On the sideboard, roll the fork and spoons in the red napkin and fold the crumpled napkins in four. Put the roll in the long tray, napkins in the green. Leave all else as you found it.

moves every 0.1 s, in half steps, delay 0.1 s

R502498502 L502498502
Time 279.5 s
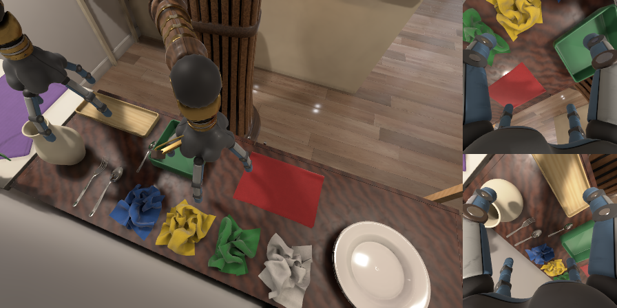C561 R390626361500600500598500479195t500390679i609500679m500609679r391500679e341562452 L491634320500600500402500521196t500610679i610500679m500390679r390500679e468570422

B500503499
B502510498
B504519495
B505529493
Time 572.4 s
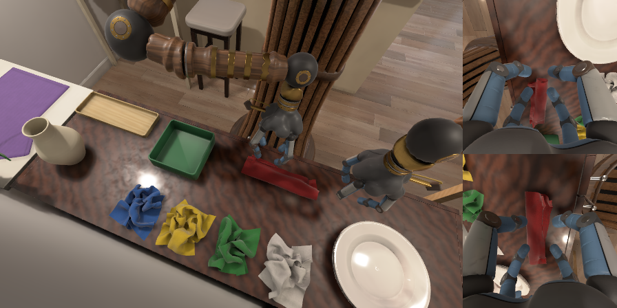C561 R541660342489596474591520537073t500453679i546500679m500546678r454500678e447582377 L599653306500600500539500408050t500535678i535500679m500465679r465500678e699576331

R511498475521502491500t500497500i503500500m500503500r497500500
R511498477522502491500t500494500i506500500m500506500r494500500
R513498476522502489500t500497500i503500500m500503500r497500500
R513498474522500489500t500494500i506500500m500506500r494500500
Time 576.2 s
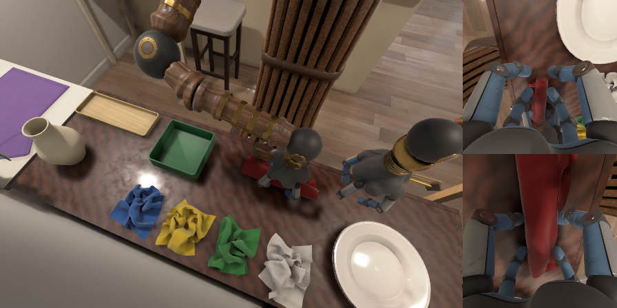C561 R552679325504599509593493536087t500447679i552500679m500554678r447500679e461589371 L599653306500600500539500408050t500535678i535500679m500465679r465500678e699576331

Rt500509498i488500497m500488497r513500497
Rt500507499i492500498m500491498r509500498
Ri496500500m500496500r504500500
Rt500502501i499500501m500500501r501500501
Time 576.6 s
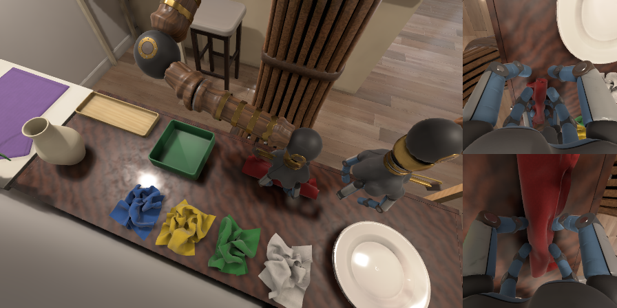C561 R552679325504599509593493536061t500458676i538500675m500539675r462500675e461589371 L599653306500600500539500408050t500535678i535500679m500465679r465500678e699576331

R499500502t500502501i499500501m500499501r501500501
hold
Rt500503500i497500500m500497500r503500500
Rt500506499i492500498m500493498r508500498
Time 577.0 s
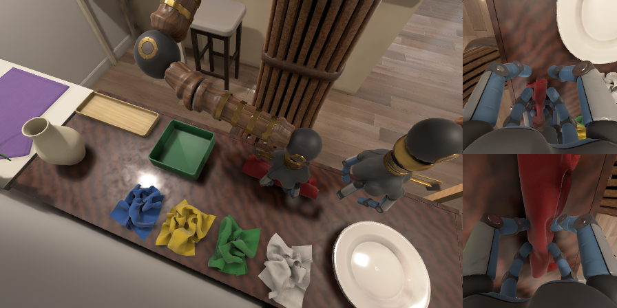C561 R552680325504599509593493536056t500461677i536500676m500537676r463500676e461590371 L599653306500600500539500408050t500535678i535500679m500465679r465500678e699576331

Rt500507498i491500497m500491497r509500497
Rt500509497i487500496m500487496r514500495
Rt500508497i489500496m500489496r511500496
R498500500t500507498i491500497m500491497r509500497
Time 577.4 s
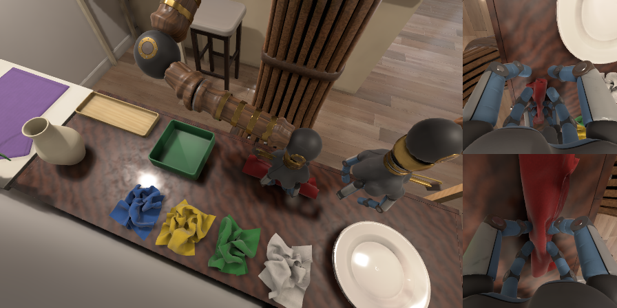C561 R552680325504599509593493536040t500469675i527500673m500528674r472500674e461590371 L599653306500600500539500408050t500535678i535500679m500465679r465500678e699576331

Rt500505499i494500498r506500498
Rt500504500i495500499m500495500r505500499
Rt500503500i495500499m500496500r505501499
Rt500503499i495500499m500496499r505501499
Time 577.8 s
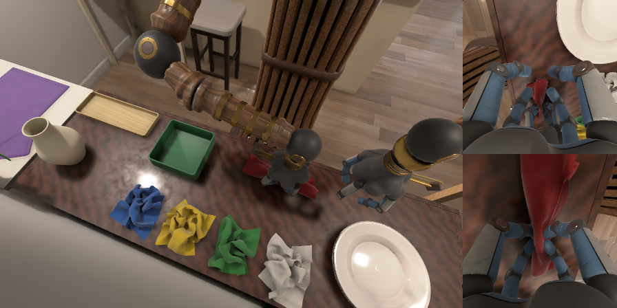C561 R552680325504599509593493536023t500477673i519500671m500519671r481499671e461590371 L599653306500600500539500408050t500535678i535500679m500465679r465500678e699576331

Rt500504499i495499499m500496499r506501499
Ri495499498m500496499r506501498
Rt500503500i495499498m500496499
Rt500503500i494499499m500496499r506501498
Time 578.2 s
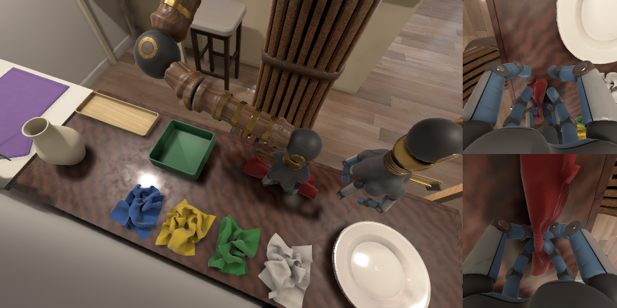C561 R552680325504599509593493536017t500480673i516501671m500516671r483499672e461589371 L599653306500600500539500408050t500535678i535500679m500465679r465500678e699576331

Rt500504499i494499498
Ri494499498m500495498r507501497
R499502502t500505498i493498497m500494498r508501496
hold
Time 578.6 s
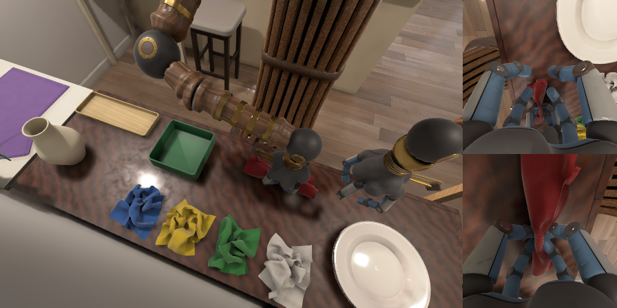C561 R552679325504599509593493536015t500481674i515502672m500515672r484499673e461589371 L599653306500600500539500408050t500535678i535500679m500465679r465500678e699576331

hold
R498502500t500504499i492498496m500493497r508503496
Ri492498496
Rt500504499r509503496
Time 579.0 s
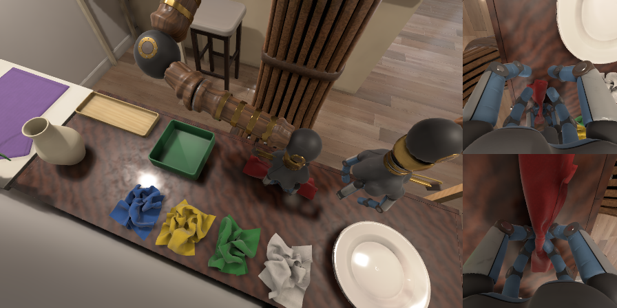C561 R552679324504599509593493536012t500483673i515502673m500515672r485497673e461589371 L599653306500600500539500408050t500535678i535500679m500465679r465500678e699576331

Rt500504498i491498496m500493496
Rt500505498r509503495
Rm500492496r509503495
Ri490498495r509503495
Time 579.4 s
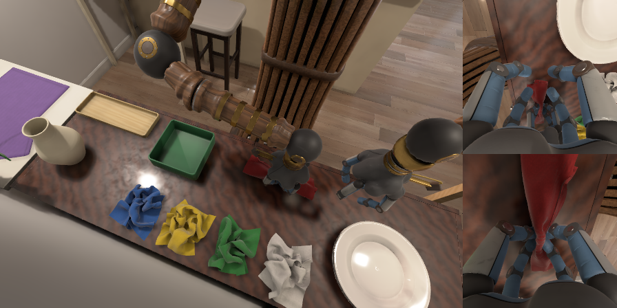C561 R552679324504599509593493536011t500484674i514502673m500514673r486497673e461589371 L599653306500600500539500408050t500535678i535500679m500465679r465500678e699576331

hold
Rt500504498m501492496
hold
hold
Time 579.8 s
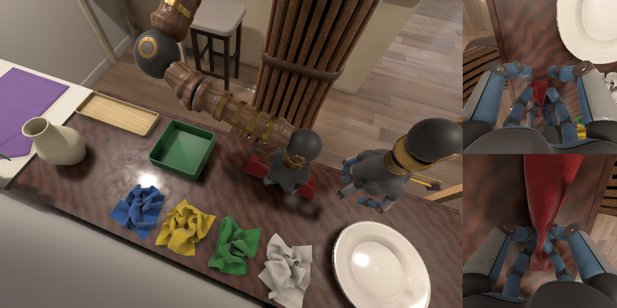C561 R552679324504599509593493536009t500485674i514503673m499514673r487497673e461589371 L599653306500600500539500408050t500535678i535500679m500465679r465500678e699576331

Ri490497495r509503495
hold
Rm501491496
R499502502
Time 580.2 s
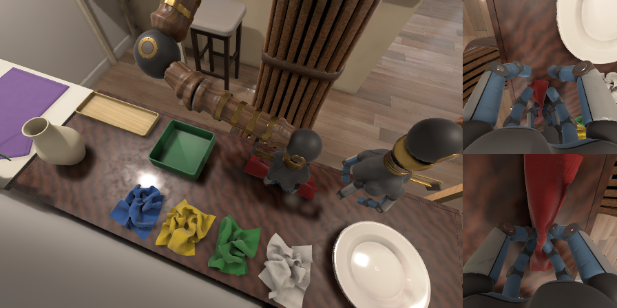C561 R552679324504599510593493536009t500485674i514503673m499514673r487497673e461589371 L599653306500600500539500408050t500535678i535500679m500465679r465500678e699576331

R499498502
R499494502i489497495
R499490502
R499486502t500503499i492498496m501494497r507504497
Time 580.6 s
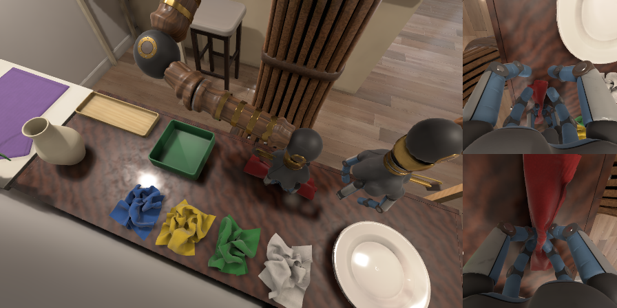C561 R552678324504599510593493536008t500485674i514502674m499513673r487496673e461589371 L599653306500600500539500408050t500535678i535500679m500465679r465500678e699576331

R499484502t500501500i495498497m501497498r504504498
R499484502t500498502i499498500m501502501r499504501
R500484502m501501501
R500482502
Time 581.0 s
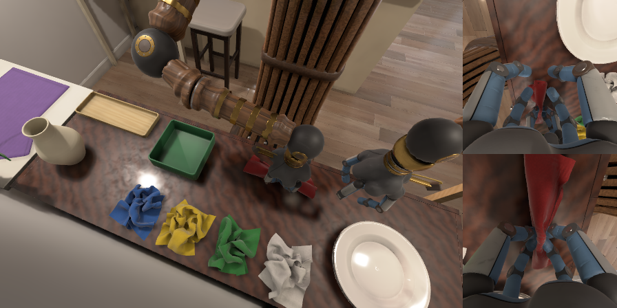C561 R552675324504599509593493536011t500484676i514501675m500515674r487498674e460588371 L599653306500600500539500408050t500535678i535500679m500465679r465500678e699576331

R499484502t500501500i498500499m500499500r501501500
R499486502
R500490502m500498499
R500492502r502501499
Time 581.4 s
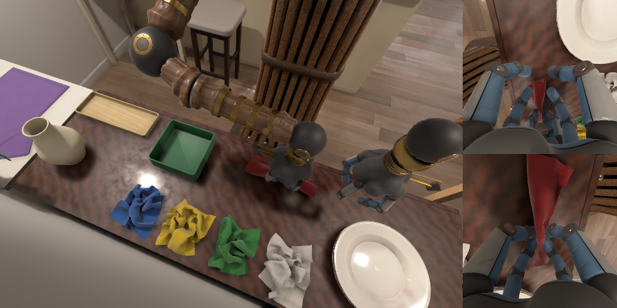C561 R552672324504599509593493536012t500484676i514500675m500515675r486499675e460587370 L599653306500600500539500408050t500535678i535500679m500465679r465500678e699576331

hold
hold
hold
hold
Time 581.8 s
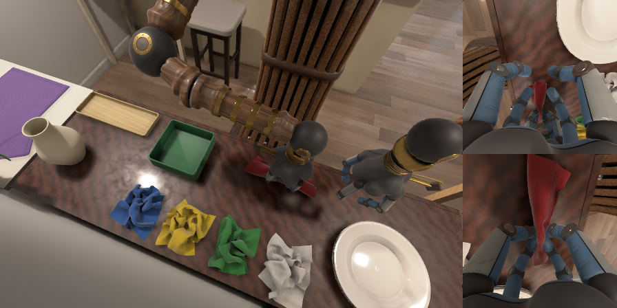C561 R552672324504599509593493536012t500484676i514500675m500515675r486499675e460587370 L599653306500600500539500408050t500535678i535500679m500465679r465500678e699576331

hold
hold
hold
R499498502
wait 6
R499496502
R499492502
R499490502
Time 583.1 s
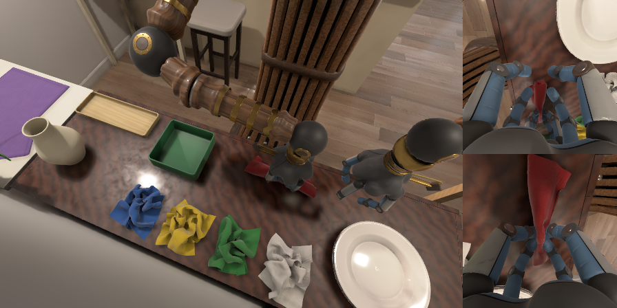C561 R552672324504599509593493536012t500484676i514500675m500515675r486499675e460587370 L599653306500600500539500408050t500535678i535500679m500465679r465500678e699576331

R499488502
R499486502t500503499i495500498m500496498r504501498
R499486502t500504498i493500497m500494497r506501497
R499486502t500505497i492500496m500492496r508501496e500488492
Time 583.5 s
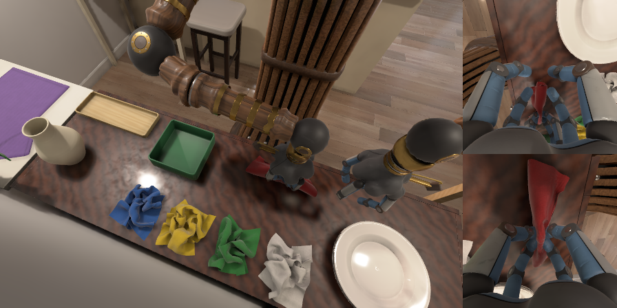C561 R552669324504599509593493536011t500485676i513500675m500515675r486499675e459586370 L599653306500600500539500408050t500535678i535500679m500465679r465500678e699576331

R499488502t500506497i490500495m500490495r510501495
R500490502t500507496i488499493m500488494r511501494
R500492502t500508496i487499493m499487493r512502493
R499494502r512502493
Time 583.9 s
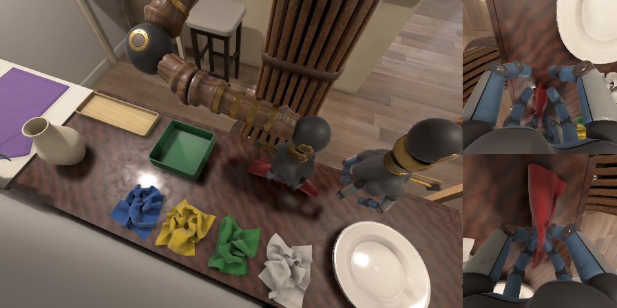C561 R552667324504599509593493536009t500485676i513501675m501514675r488498675e459584369 L599653306500600500539500408050t500535678i535500679m500465679r465500678e699576331

hold
Rt500508495i487500492
Rm499487493
Ri486499492
hold
Rr512503493
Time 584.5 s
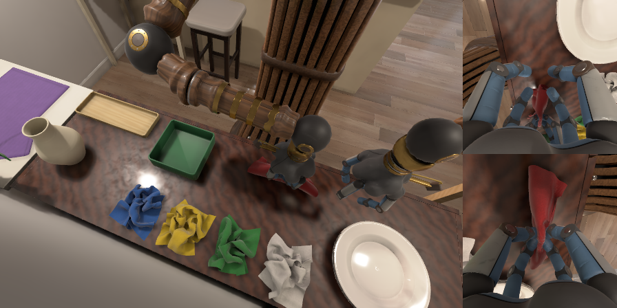C561 R552667324504599509593493536008t500486676i512501675m501513675r488497674e459584369 L599653306500600500539500408050t500535678i535500679m500465679r465500678e699576331

hold
Rt500509495
hold
hold
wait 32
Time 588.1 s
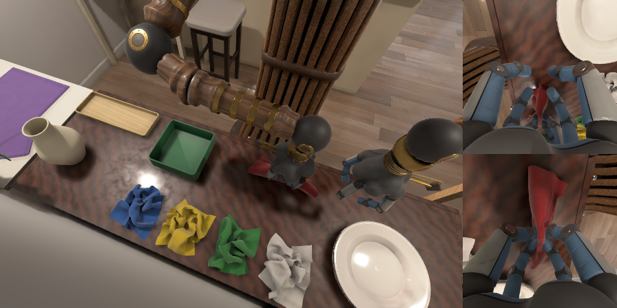C561 R552667324504599509593493536008t500486676i512500675m501513675r489497675e459584369 L599653306500600500539500408050t500535678i535500679m500465679r465500678e699576331

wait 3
R499500502
R499504502
R499510502
R500516502
R501520504
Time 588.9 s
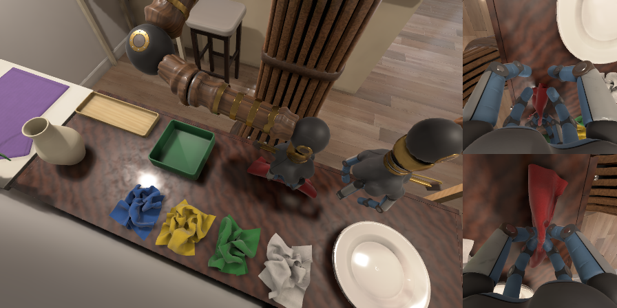C561 R552669324504599509593493536008t500486676i512501675m501513675r489497675e459585369 L599653306500600500539500408050t500535678i535500679m500465679r465500678e699576331

R499524504
R499524502
R499524502m499487492
R499522502
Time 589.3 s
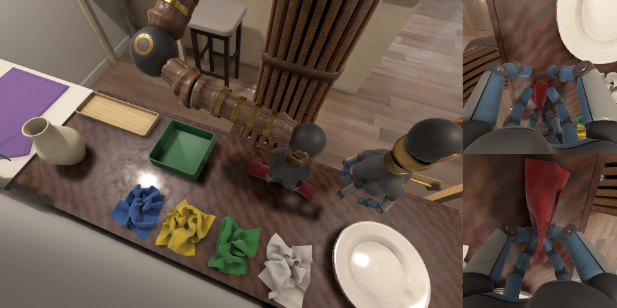C561 R552674324504599509593493536008t500486676i512501675m501513675r489497675e460587370 L599653306500600500539500408050t500535678i535500679m500465679r465500678e699576331

R499518502
R499514502t500507496i488499493m499489493r510503494
R498516500t500508495i486499492m499487492r512503493
R498516500
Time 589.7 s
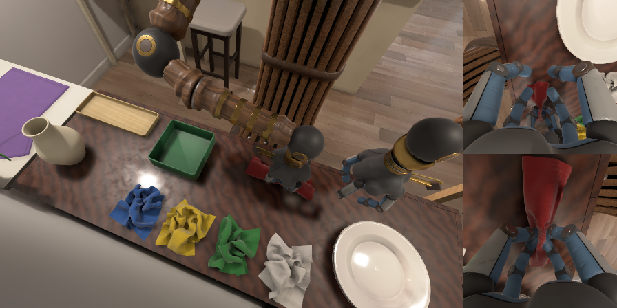C561 R552676325504599510593493536007t500487676i512502674m500514675r489497675e461588371 L599653306500600500539500408050t500535678i535500679m500465679r465500678e699576331

Rt500507496i488498494m500488494r511503494
Rt500503499i494498498m500494498r505503498
Rt500499501i499498501m500499500r499503501
Rr500503500
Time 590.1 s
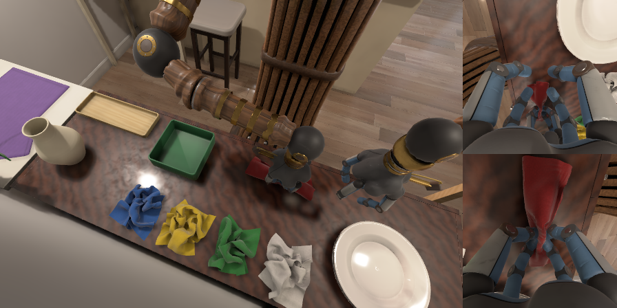C561 R552676324504599510593493536008t500486676i512502674m500514676r488497675e461588371 L599653306500600500539500408050t500535678i535500679m500465679r465500678e699576331

R497514503i498498500m500497499r502503499
Rt500499501i501498502m500498500r500502500
Rt500495502i506498503m500503501r495502502
R499512504t500492503i510498505m500506502r491502503
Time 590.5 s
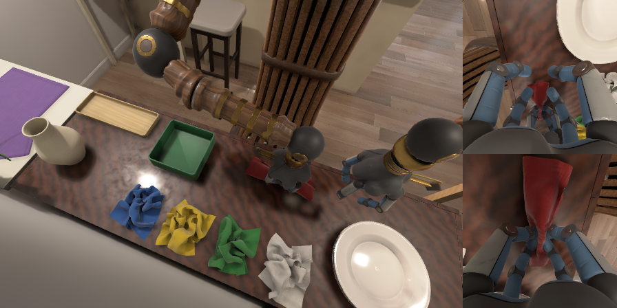C561 R552676324504599510593493536012t500485677i512502674m500516677r486498676e461588371 L599653306500600500539500408050t500535678i535500679m500465679r465500678e699576331

Rt500493502i512498506m501507502r491502503
R499510502i515498507m501506502r491502503
Rt500498500i518498508r491502503
Rt500497500i521497508m500503500r489501502
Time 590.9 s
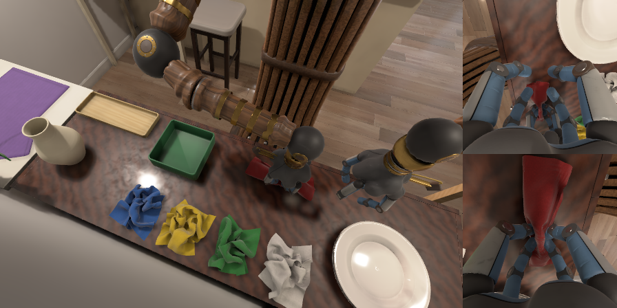C561 R552677324504599509593493536026t500477679i513502674m500523679r480500678e461588371 L599653306500600500539500408050t500535678i535500679m500465679r465500678e699576331

Ri523497509r490501502
Ri524496509r494500501
Rt500498500i527495510m500503500r499500500
Rt500497500i508499502
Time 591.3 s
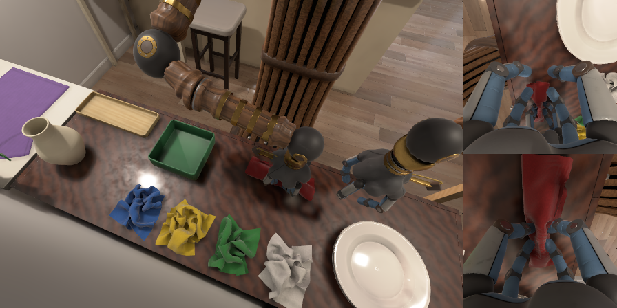C561 R552677324504599510593493536031t500475679i527500679m500525679r470501680e461589371 L599653306500600500539500408050t500535678i535500679m500465679r465500678e699576331

R499496502i494501497r501500499
Ri490502496r502500499
Rt500497500i495501498m500503500r499500500
R499498502i499501499m500503500r498500500
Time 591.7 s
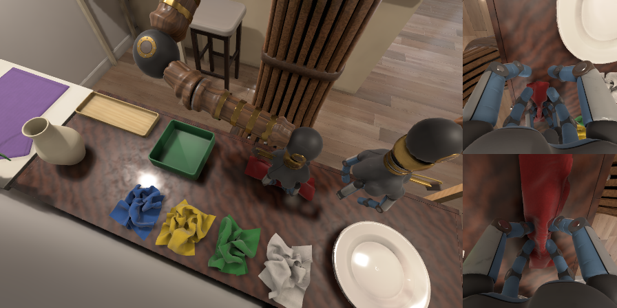C561 R552678324504599509593493536036t500472679i531500679m500528679r471500679e461589371 L599653306500600500539500408050t500535678i535500679m500465679r465500678e699576331

R499496502498500500500m500503500
R497494505t500497500i503500500m500504500r496500500
R495494505498500500500t500498500i502500500r498500500
R495496505498500500500t500495500i505500500m500505500r495500500
